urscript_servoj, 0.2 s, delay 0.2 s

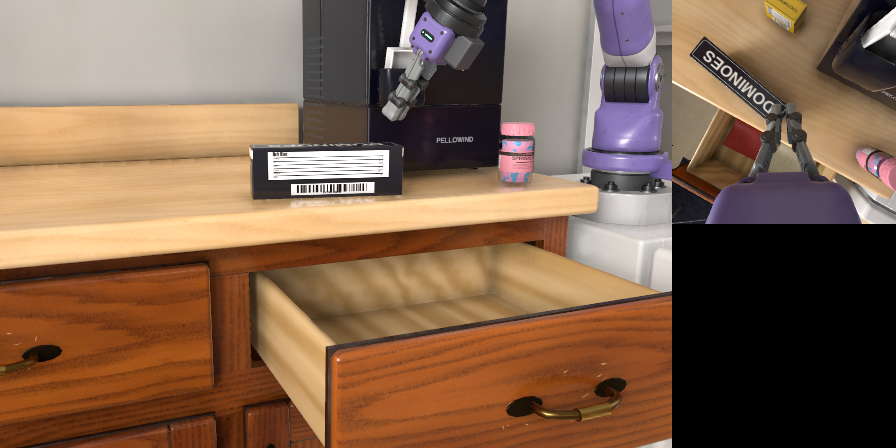R joints -30 38 67 69 52 25, 411 42 1023, 29 -50 -82, -86 -51 0, 4. Camera 785 763 1061, -37 -90 -22, -93 38 0
servoj([-0.5213, 0.6563, 1.1764, 1.2101, 0.9063, 0.4289])
rq_move(242)

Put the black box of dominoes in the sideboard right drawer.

servoj([-0.4782, 0.5501, 1.3435, 0.9577, 0.7954, 0.4667])
rq_move(118)
